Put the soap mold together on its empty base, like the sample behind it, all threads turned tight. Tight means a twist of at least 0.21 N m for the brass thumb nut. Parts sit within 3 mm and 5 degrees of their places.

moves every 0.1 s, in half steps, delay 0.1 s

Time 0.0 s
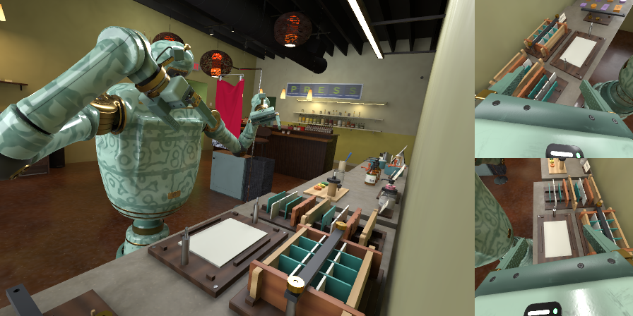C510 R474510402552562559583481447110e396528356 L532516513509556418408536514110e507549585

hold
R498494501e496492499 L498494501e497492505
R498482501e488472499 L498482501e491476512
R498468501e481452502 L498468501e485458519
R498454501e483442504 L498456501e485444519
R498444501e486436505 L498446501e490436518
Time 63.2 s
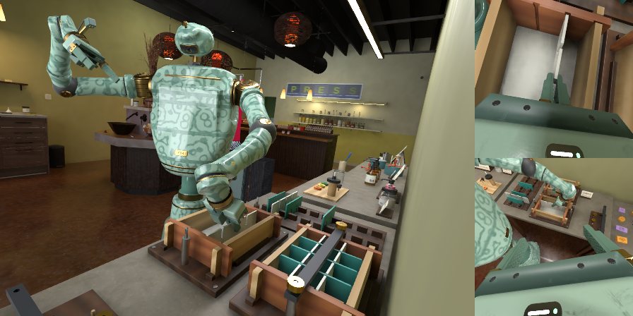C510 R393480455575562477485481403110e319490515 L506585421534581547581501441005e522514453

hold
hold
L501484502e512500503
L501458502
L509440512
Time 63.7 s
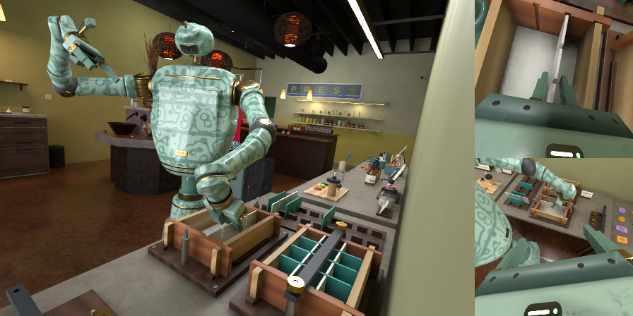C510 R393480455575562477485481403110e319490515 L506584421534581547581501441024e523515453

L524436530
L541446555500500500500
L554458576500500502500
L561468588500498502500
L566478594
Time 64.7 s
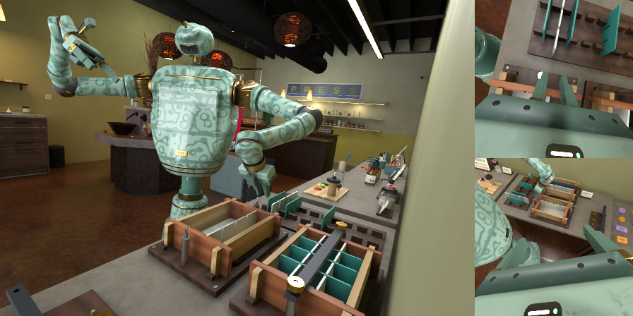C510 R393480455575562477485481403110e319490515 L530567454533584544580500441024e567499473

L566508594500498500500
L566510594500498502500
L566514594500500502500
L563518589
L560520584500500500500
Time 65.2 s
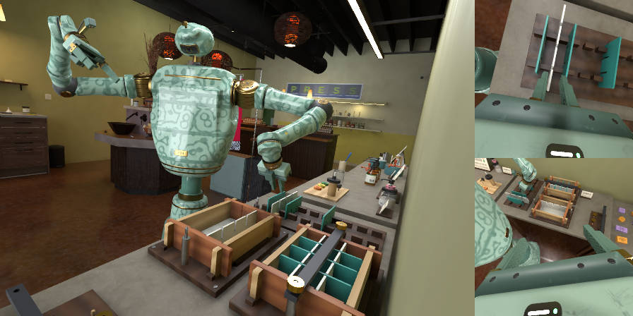C510 R393480455575562477485481403110e319490515 L548570479532584543581500441024e581490494

L553522574
L540524559498500501500
L526522539
L516516520
L506510508
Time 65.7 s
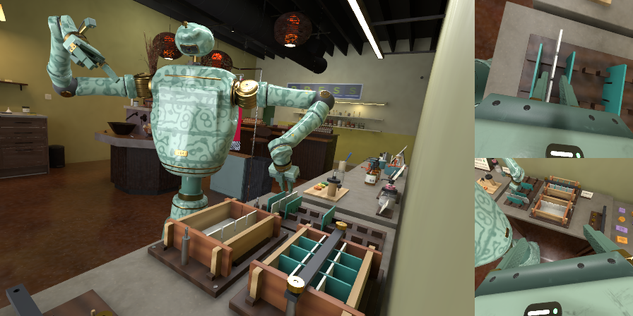C510 R393480455575562477485481403110e319490515 L560576496532585542581500441024e585481505

hold
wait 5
L500500500
hold
hold
L498518500
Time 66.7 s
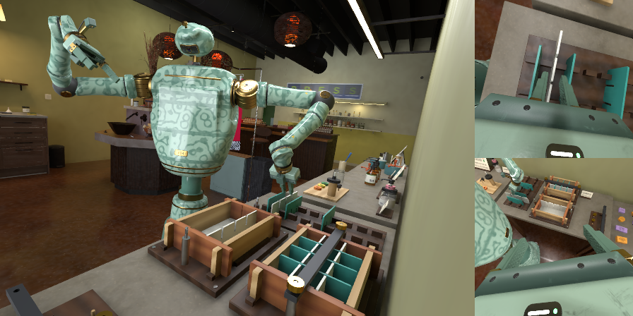C510 R393480455575562477485481403110e319490515 L561577496532585542581500441024e585481505

L498538500
L498548500
L500546500
L500536500500500500500
L500524500
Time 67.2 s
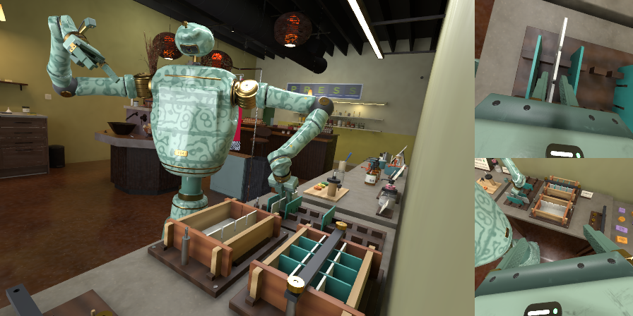C510 R393480455575562477485481403110e319490515 L560587496532585543581500441024e584487501

L500512500
hold
hold
hold
L500500500500500500476
hold
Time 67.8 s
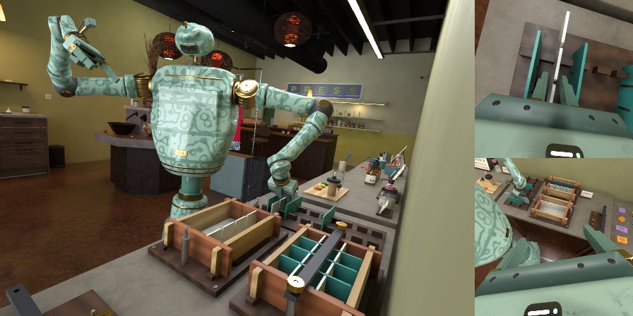C510 R393480455575562477485481403110e319490515 L560590496532585543581500441024e583489500

hold
hold
L500486502
L500466500
L497440497
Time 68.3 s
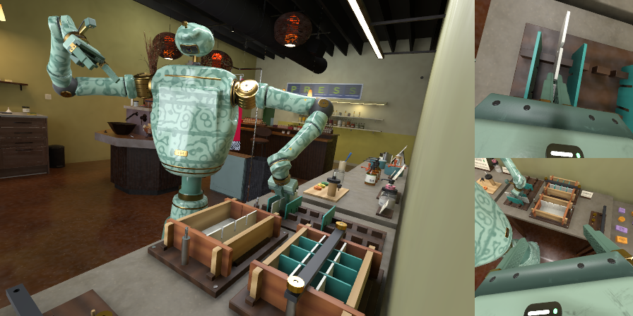C510 R393480455575562477485481403110e319490515 L560588496531585543581500441005e584489500

L490420491
L478410478500500500500
L464414461500500502500
L449426445
L437440434500500502500
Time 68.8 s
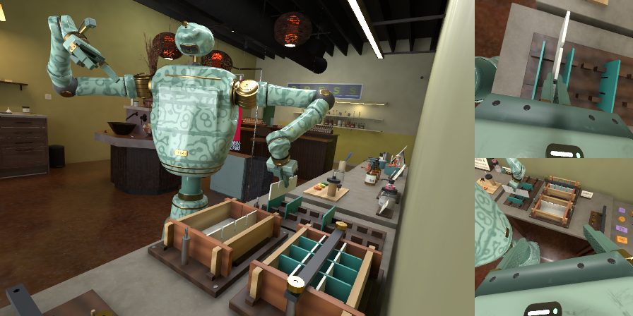C510 R393480455575562477485481403110e319490515 L555567490531586542581500441005e585480505

L429456426
L426468423498500500500
L424476421498500500500
L424482421498500501500
L422488420
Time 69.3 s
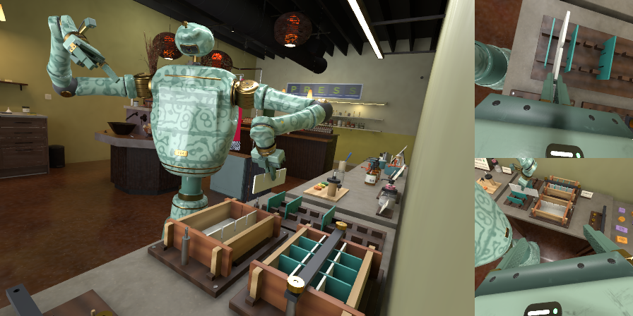C510 R393480455575562477485481403110e319490515 L534557469530586541581500441005e577494485

L422494420498500501500
L424498421498500501500
L422502420e430504422
L424506423498500501500
L424508421495500503500
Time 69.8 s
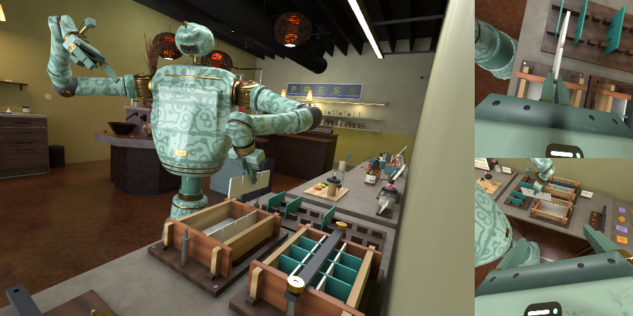C510 R393480455575562476485481403110e319490515 L514557448529587541581501441005e558498464

L426514423
L429518428
L438522438498502501500e425510462
L454526452e438510473
L472526469496500501500
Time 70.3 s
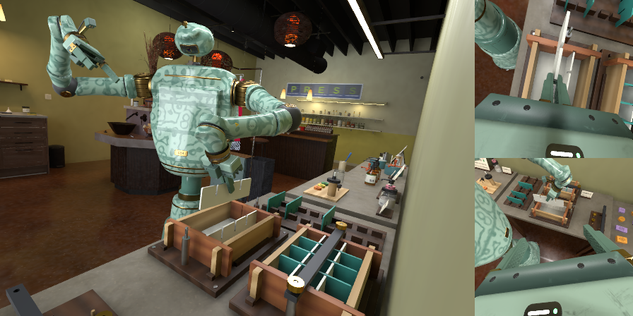C510 R393480454575562477485481403110e319490515 L498561432528587540581501441005e541501454

L489524487
L499516498
L500508500
L500502500
hold
